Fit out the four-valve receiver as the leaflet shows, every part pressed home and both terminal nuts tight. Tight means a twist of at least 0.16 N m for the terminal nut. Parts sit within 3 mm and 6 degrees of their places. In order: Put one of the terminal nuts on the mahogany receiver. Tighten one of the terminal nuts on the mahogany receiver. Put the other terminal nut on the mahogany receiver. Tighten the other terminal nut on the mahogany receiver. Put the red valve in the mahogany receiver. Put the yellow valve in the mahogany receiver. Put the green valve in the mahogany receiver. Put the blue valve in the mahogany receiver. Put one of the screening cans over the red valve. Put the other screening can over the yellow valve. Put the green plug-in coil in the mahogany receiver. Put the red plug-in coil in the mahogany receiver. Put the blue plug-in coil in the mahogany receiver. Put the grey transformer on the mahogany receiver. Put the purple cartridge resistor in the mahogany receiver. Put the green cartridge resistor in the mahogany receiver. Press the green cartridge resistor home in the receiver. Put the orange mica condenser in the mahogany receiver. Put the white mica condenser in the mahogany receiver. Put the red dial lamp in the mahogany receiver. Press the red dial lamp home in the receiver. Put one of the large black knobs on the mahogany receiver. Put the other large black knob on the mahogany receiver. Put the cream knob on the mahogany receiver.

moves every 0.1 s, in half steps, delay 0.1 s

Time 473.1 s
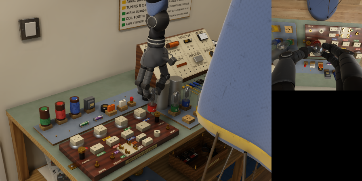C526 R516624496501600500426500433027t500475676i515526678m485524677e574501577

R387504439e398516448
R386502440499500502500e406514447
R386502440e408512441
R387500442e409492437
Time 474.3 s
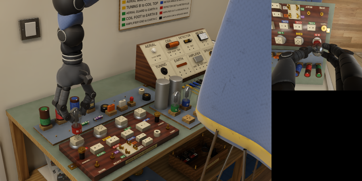C526 R454630466501600499426500433027t500475676i515526678m485524677e520502541

hold
hold
R500498497
hold
hold
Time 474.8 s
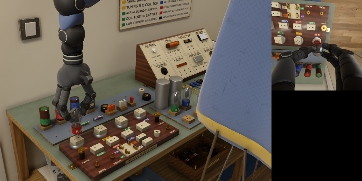C526 R454630466500600499426499433027t500475676i515526678m485524677e520502541

hold
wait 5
R501498498499500502500
R502500501497500503500
R500504503
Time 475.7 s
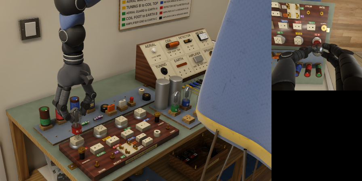C526 R454630467499600498426498433027t500475676i515526678m485524677e520502542

R500506500500498503500
R500508497
R498508496500500500500
R498508496
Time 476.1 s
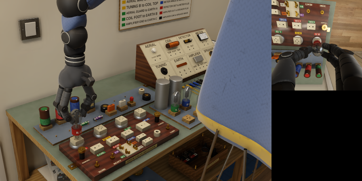C526 R454632467498600498427497432027t500475676i515526678m485524677e522504543

R500508497
R501508498t500535483i500469487
R501506498
R500506497
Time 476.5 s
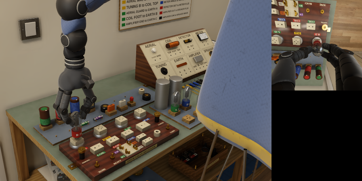C526 R454634467498600498426497432027t500475676i515526678m485524677e521505543

R501508496
R500498497
hold
hold
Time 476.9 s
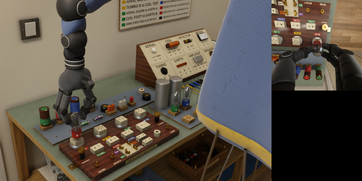C526 R454634467498600498426497432027t500475676i515526678m485524677e521506543

hold
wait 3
R501502496
R501506496
R501510496
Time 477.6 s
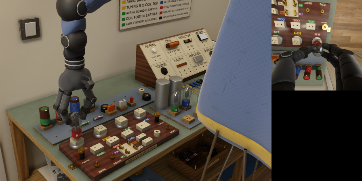C526 R454634467498600498426497432027t500475676i515526678m485524677e521506543

R500514497
R500516497
R500514497
R501518496
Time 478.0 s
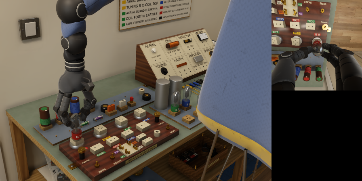C526 R454636467498600498426497432027t500475675i515526678m485524677e521507543

R500522497
R500524497t500535482i500470488
R501522496
R500498497
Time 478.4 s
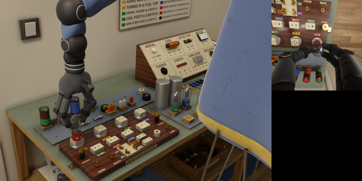C526 R454637467498600498426497432026t500475675i515526677m485524677e521509543

hold
hold
hold
hold
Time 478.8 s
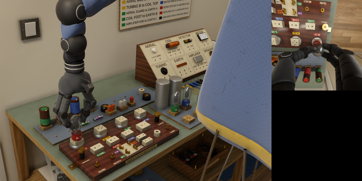C526 R454637467498600498426497432026t500475675i515526677m485524677e521509543

hold
R503496497
R503494497
R500494497
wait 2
R500496497t500519493i500484495m500485495
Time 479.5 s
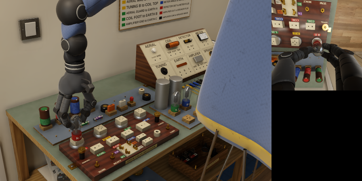C526 R454637467498600498426497432027t500475675i515526678m485524677e521509543

R500498497t500499500i500499500m500499500
Rt500499500i500501500m500501500
R501500498t500498500i500502500m500502500
Rt500498500i500503500m500503500
hold
R500494497t500497500i500503500m500504500
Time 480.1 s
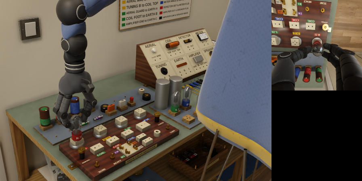C526 R454637467498600498426497432033t500472675i515529678m485527678e521509543

R500474497t500496500i500503500m500505500
R504450498t500496501i500503500
R517424504t500497501m500503500e520452520
R537414515t500498501e535440532
